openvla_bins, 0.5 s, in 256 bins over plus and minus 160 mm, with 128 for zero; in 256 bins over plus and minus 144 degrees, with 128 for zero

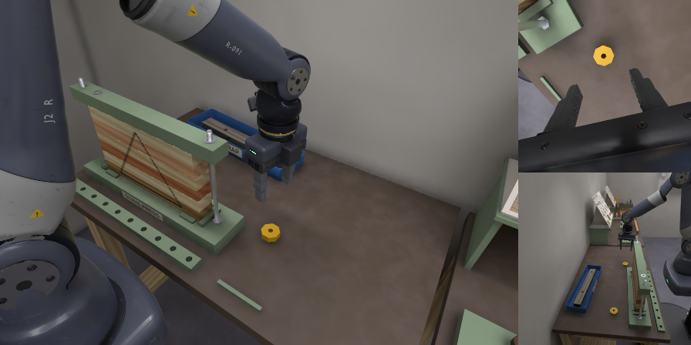R 29 26 629, -2 78 63, 72 -43 55, 62. Base. Camera 1363, 2 -78 -62

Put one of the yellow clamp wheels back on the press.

127 178 167 128 114 117 144 128 128 128
